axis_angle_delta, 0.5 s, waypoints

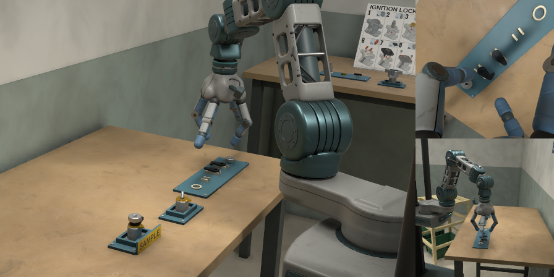R 565 -201 86, 0 0 -100, 98 21 0, 54, tips 0 -36 158, 124 0 138, 0 37 158, -124 0 138. Camera -353 1112 594, 56 -77 -31, -80 -60 6

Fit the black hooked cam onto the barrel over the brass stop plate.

position: 0.2 0.1 -3.0; rotation: -0.54 -0.83 0.18 0.2; gripper: 4.4; thumb: 0.0 0.3 -0.1; index: 0.0 0.0 0.0; middle: 0.0 -0.6 -0.1; ring: 0.1 0.0 0.1
